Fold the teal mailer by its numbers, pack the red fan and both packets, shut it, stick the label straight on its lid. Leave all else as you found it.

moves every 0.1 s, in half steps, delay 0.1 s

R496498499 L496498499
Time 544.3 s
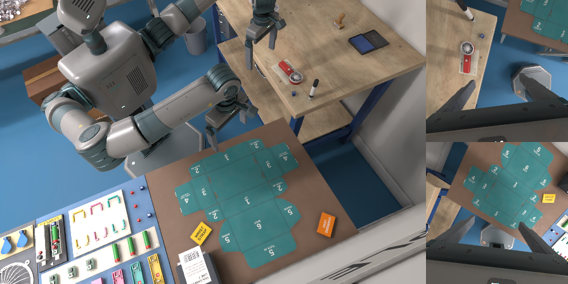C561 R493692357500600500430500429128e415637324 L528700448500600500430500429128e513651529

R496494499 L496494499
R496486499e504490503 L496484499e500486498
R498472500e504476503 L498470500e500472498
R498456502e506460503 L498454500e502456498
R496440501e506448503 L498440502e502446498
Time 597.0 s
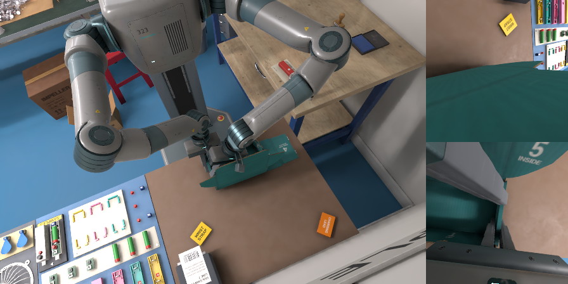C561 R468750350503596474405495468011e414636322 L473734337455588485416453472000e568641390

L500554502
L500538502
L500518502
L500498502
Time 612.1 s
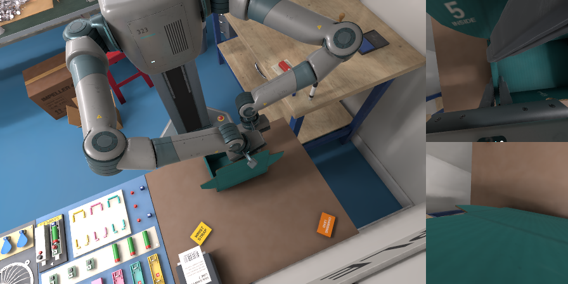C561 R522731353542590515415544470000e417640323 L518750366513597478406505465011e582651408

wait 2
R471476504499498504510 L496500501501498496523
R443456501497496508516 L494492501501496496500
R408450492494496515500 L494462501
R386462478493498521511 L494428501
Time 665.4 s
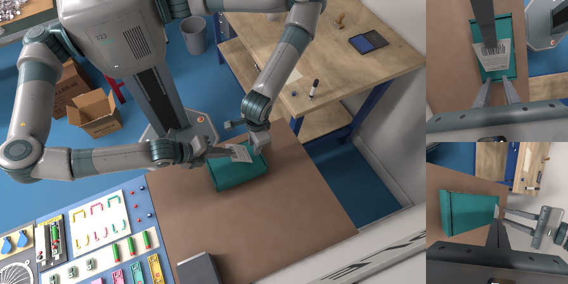C561 R493709348573563526560423520000e365637320 L514719356500600500466500594032e554621425

hold
R497500504500500498500
hold
hold
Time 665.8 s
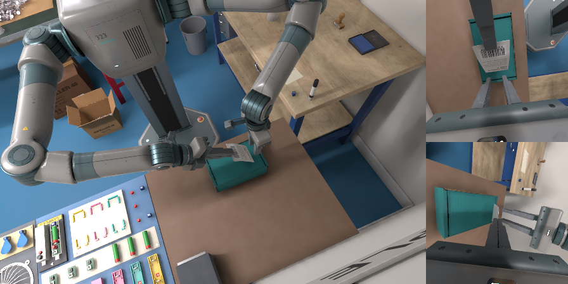C561 R494710349575561527557420521000e363642320 L515719356500600500466500594032e554621425

hold
R500522510e510520503
R502546514e514534504
R494562511500498500500e505548505
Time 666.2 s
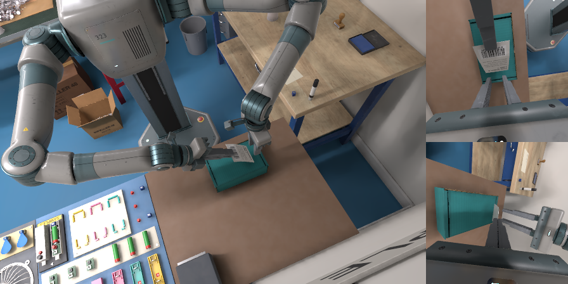C561 R494711349575560527557420521000e363643320 L515719356500600500466500594032e554621425

R481566503e491556503
R473560494e484550502
R467560493e473556502 L490502500
R471554491e479548503 L462530494
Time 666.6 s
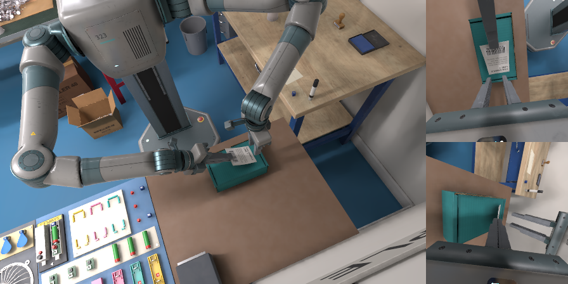C561 R492722349575560528557420521000e362650320 L515720356500600500466500594032e554621425

R475548494e477550505 L435562488
R483536495 L437578490
R486526498 L457574493
L482556499
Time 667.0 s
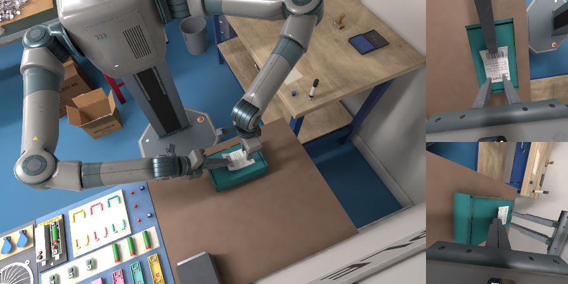C561 R488730348575560528556420521000e359657321 L507729354500600500466500594032e551624419

R495504503500500500514 L493540503
R495504503 L498522502
hold
hold
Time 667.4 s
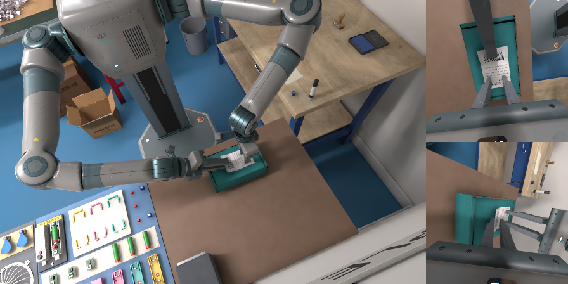C561 R488731348575560528556420521014e358659321 L506734354500600500466501594031e550629416

R496496501500500500506
R488486498
R473476492
R448462482 L496492499
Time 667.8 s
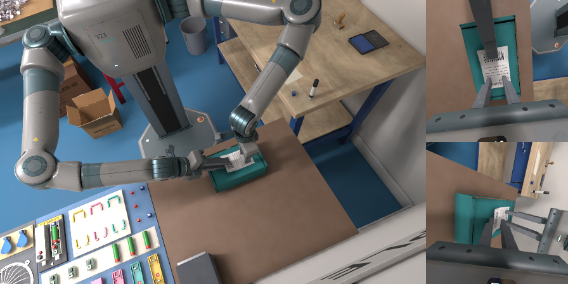C561 R487730348575560528556420521020e358659321 L506734354500600499466501594031e550629416

R425454472e423472490 L488480498
R406452467499500506500e410462490 L459480488e481488469
R398450466497500510503e412450493 L435486478e467490448
R398452468496500514500e413450497 L438506480
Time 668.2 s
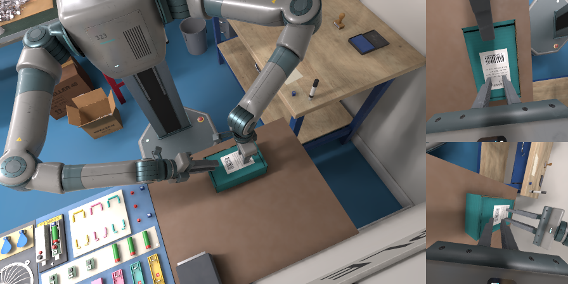C561 R476723343574561528557421521021e347654319 L503733353500600500466500594032e550628415

R398454466494500515500e421446500 L461520488
R400456464493500517500e420450504 L484520498500498500500
R406458467494500515500e426454507 L496510501
R431468477496500512500 L496492501
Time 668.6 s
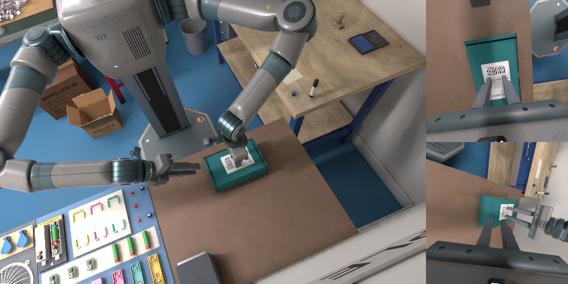C561 R460716337569568525564427524023e334644319 L496734351500600500465500594032e546628409

L488480498
R484494498 L461480488500500500497
L439488478
L442508481
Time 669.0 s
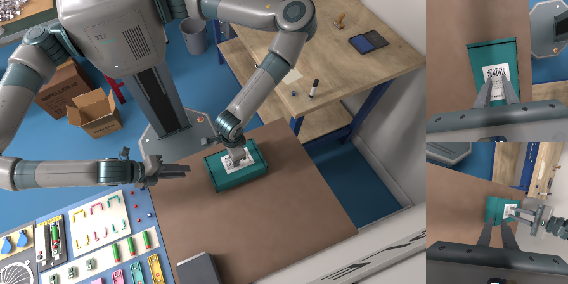C561 R453713335566571524566429525023e327640320 L494732350500600500465500594029e545627408

L463522488
hold
L496510501
L497488504
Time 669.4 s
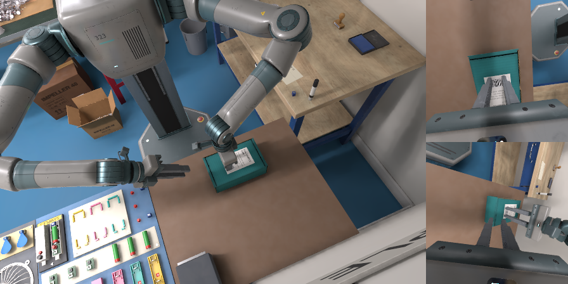C561 R453713335566571524566429525023e327639320 L488734347501600499465501594029e541629402

L501464504502500502503e499478504
L520426513500500502500
L545398525498500502516
L576400548491500503500
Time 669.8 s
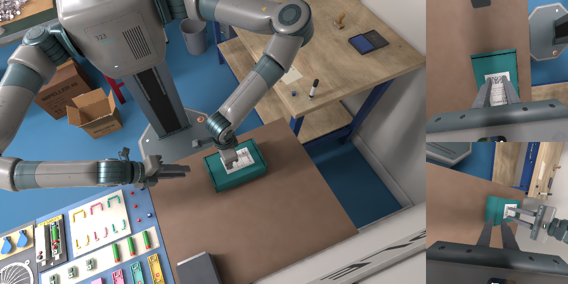C561 R453713334566571525566429524023e327640320 L489728348500600499465501594046e542626403

R499498504500500500540 L597418567485502506516e577470643
R501498504500500500540 L613440582481502507500e586492677
R502500502500500500540 L620452589476502509516e579506696
R500498502500500500511 L622458591477502507500
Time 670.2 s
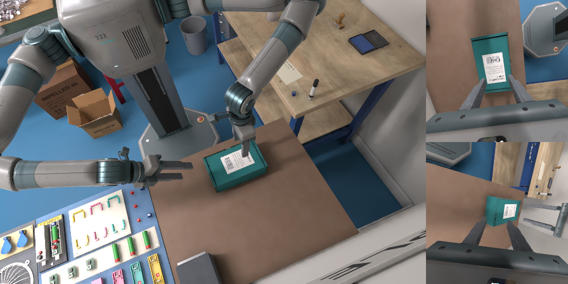C561 R453713335566571525566429525063e327640320 L504715358497600491466507594078e553619424

L614460586477500507500
L581472563483500504500
L545482535
L514494514
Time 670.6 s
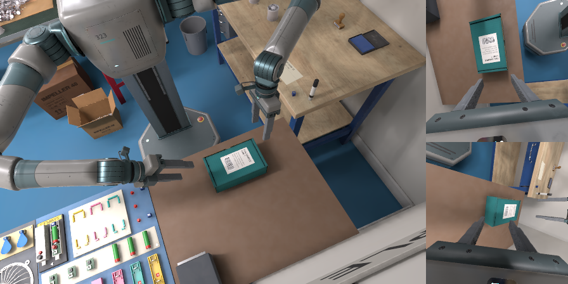C561 R453713335566571525566429525070e327640320 L522710371493597479465518592080e563624457

hold
hold
L498498502500500500500
hold
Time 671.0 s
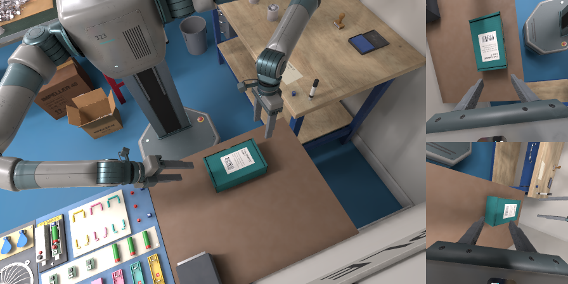C561 R453713334566571525566429524070e327640320 L523709371493597479466518592080e563625460

hold
hold
hold
hold
hold
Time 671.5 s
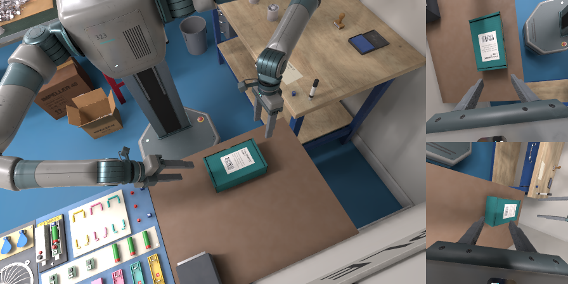C561 R453713335566571525566429525070e327640320 L523709371493597479466518592080e563625461

hold
hold
hold
hold
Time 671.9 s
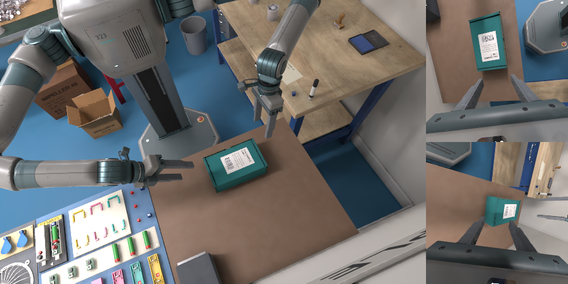C561 R453713335566571525566429524070e327640320 L523709371493597479466518592080e563625461

hold
hold
hold
hold
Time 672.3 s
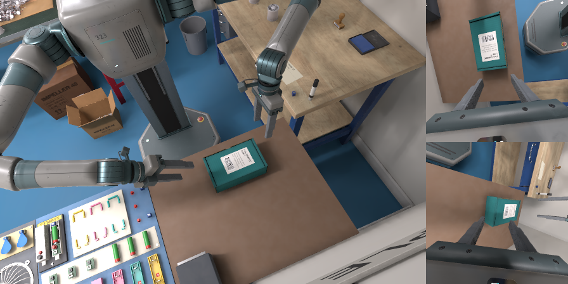C561 R453713335566571525566429524070e327640320 L523709371493597479466518592080e563625460

done
